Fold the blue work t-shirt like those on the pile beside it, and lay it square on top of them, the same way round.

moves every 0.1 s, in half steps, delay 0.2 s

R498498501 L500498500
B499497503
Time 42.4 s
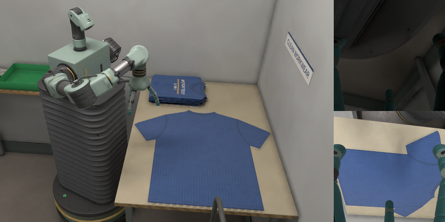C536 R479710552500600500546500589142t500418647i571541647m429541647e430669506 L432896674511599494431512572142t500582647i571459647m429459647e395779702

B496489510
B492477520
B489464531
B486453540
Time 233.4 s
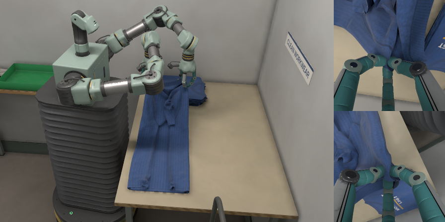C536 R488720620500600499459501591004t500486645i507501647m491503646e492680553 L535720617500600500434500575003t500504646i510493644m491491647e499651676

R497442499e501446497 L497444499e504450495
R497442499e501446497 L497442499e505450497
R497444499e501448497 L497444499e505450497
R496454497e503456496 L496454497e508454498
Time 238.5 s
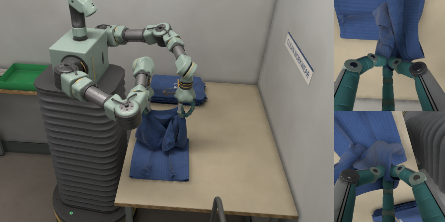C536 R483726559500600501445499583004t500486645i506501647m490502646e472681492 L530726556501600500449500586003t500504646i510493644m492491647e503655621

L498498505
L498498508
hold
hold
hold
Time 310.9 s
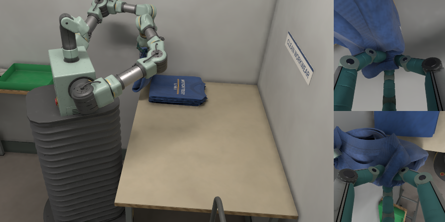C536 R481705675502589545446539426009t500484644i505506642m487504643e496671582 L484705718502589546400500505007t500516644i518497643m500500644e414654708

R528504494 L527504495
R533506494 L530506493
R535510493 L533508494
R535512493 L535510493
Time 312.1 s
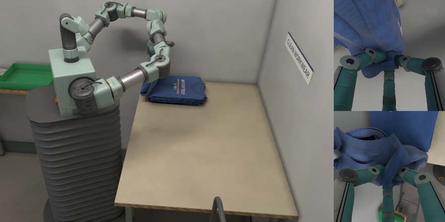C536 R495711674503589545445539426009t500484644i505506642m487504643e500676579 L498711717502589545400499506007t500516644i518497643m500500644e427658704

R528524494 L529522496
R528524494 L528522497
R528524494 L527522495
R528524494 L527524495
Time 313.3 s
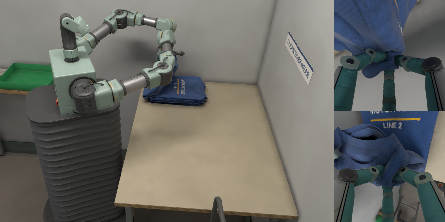C536 R509723673503589545445539426009t500484644i505506642m487504643e502684577 L512723716502589545400500506007t500516644i518497643m500500644e440666699

R500500496
hold
hold
R498496496
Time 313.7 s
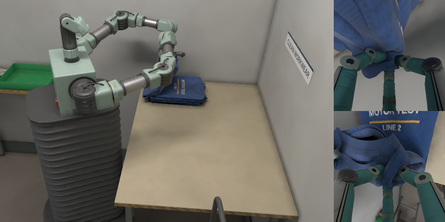C536 R511725673503589545445539426009t500484644i505506642m487504643e503685577 L513725716502589546400500506007t500516644i518497643m500500644e441667698

hold
hold
hold
L498496496
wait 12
R501496497 L501496497499500498500
R504496495 L504498495
R510498497501498497500 L510498497
R514498497 L514500497
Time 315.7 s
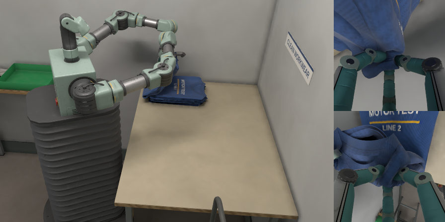C536 R511725673503589545445539426009t500484644i505506642m487504643e503685577 L514725716503589545400500506007t500516644i518497643m500500644e442667698

R519500497 L519498497
R520500496500500500500 L520500496
R520500496 L521500498
R521500498 L521500498
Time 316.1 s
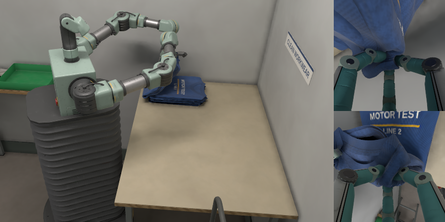C536 R514725673503589545446540426009t500484644i505506642m487504643e502685577 L516725716503589545400500506007t500516644i518497643m500500644e443668697

R521500498 L521498498
R523500497 L521498498
R523500497 L520500496
R522500495 L521500498
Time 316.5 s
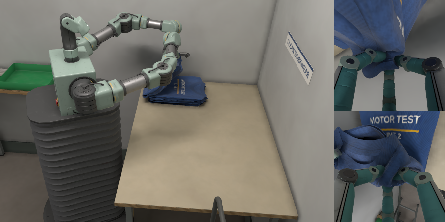C536 R517726673503589545446539426009t500484644i505506642m487504643e502685578 L520726716503589545400500506007t500516644i518497643m500500644e447670694

R523500497 L523498497
R520498496 L523498497
R519498497 L520498496
R519498497 L518500495
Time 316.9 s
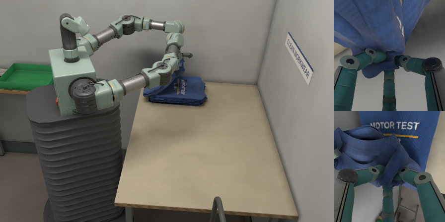C536 R522726673503589545445539426009t500484644i505506642m487504643e501685578 L524726716503589545400500506007t500516644i518497643m500500644e451671691

R514498497 L512498498
R510498497 L510498497
R504498495
hold
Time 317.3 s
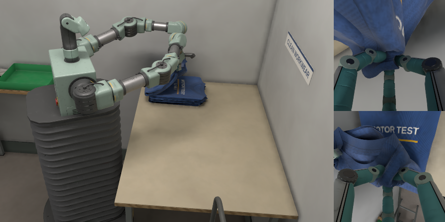C536 R525726673503589545446539426009t500484644i505506642m487504643e501685580 L527727716503589545400500506007t500516644i518497643m500500644e454673687

hold
hold
hold
hold
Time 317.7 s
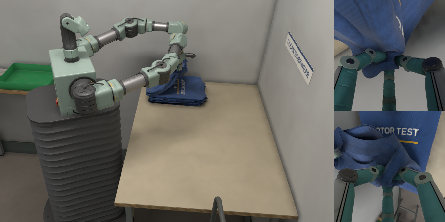C536 R525726673503589545446539426009t500484644i505506642m487504643e500685580 L528727716503589545400500506007t500516644i518497643m500500644e455673686

L495496496
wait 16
R500498496 L498496496
R504498495 L503498496502500499500
R509502495 L508500498501500497500
R513504495501500497500 L514502497
R518508495500500496500 L519506497500500496500
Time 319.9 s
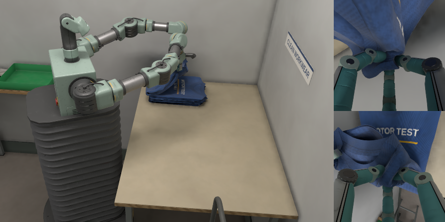C536 R526727673503589545446539426009t500484644i505506642m487504643e500685580 L528727716503589545400500506007t500516644i518497643m500500644e455673686

R522510495 L520510496502500495500
R525512496499500494500 L520512496501500493500
R522514495 L520512496
R520516496501500493500 L520516496500500496500
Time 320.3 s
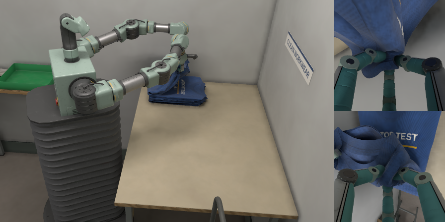C536 R529728673505589545446540426009t500484644i505506642m487504643e500685581 L531728716505589545400502506007t500516644i518497643m500500644e457675684

R520518494 L518518495500500496500
R517520493502500495500 L517520493502500495500
R514524492500500496500 L514522492502500495500
R511526492500500496500 L512524493500500496500
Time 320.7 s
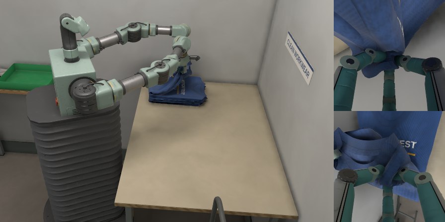C536 R533731673507589545447542426009t500484644i505506642m487504643e499687583 L535731716507589545400505506007t500516644i518497643m500500644e460678681

R512526493500500496500 L511526494500500496500
R511526494500500496500 L510526493500500496500
R510528493500500496500 L508528494
R508528494 L508526494500502496500
